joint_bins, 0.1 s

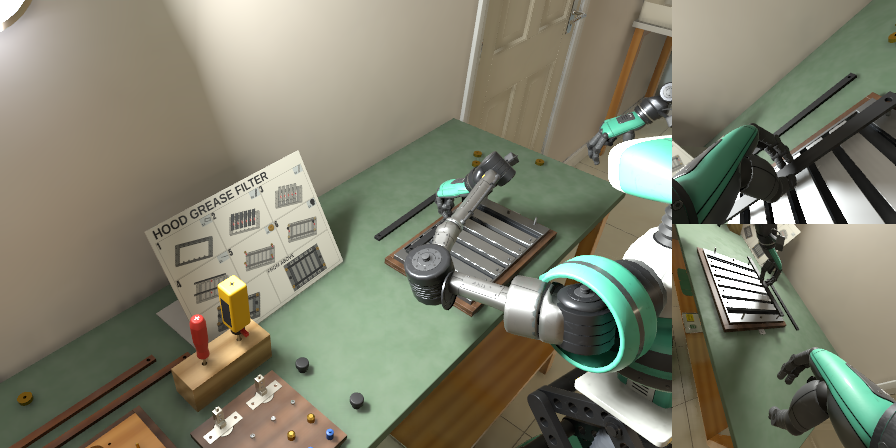R joints 60 89 -34 97 115 -77 -42, 469 -405 152, 0 0 -100, 63 78 0, 40, tips 14 20 124, 24 74 126, 7 75 125, -10 40 66, -21 40 59. L joints 85 26 -70 100 41 -98 76, 569 42 73, -1 0 -100, -97 -24 1, 14, tips 15 -31 125, 23 -60 125, 6 -60 126, -10 -43 57, -22 -41 52. Torso joints 195. Base. Camera -284 938 991, 66 -42 -62, -53 -85 1

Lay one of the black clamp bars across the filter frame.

128 128 128 128 128 128 128 106 128 128 128 128 128 128 128 128 128 128 128 128 128 128 128 128 128 128 128 128 128 127 1 128 128 128 128 128 128 128 128 128 128 128 128 128 128 128 128 128 128 128
